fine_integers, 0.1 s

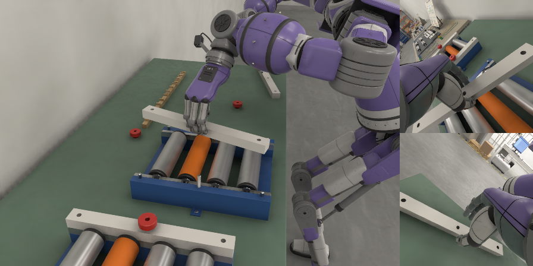R 307 -246 868, 0 0 -100, -99 -17 0, 43, tips 15 18 124, 21 76 125, 4 76 125, -12 77 122. L 445 460 964, 0 -1 -100, -33 -94 1, 25, tips 16 -27 124, 21 -66 125, 4 -66 125, -12 -65 122. Base. Camera 303 1131 1345, 18 -84 -51, -98 -21 1
30683,-24583,86770,-23980,20269,-60,4304,1497,1776,12427,2123,7571,12516,409,7588,12538,-1239,7679,12191,44453,46006,96439,30912,-5265,23,2480,1570,-2655,12414,2052,-6641,12535,389,-6628,12522,-1217,-6539,12175,0,0,0

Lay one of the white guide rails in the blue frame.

29915,-25360,86370,-24816,19358,-125,4280,1517,1773,12408,2121,7588,12493,410,7542,12585,-1240,7660,12188,43682,51278,94639,31353,-2421,36,1034,1491,-4558,11823,2008,-5534,12234,438,-6058,12336,-1178,-6153,12075,3,15,1
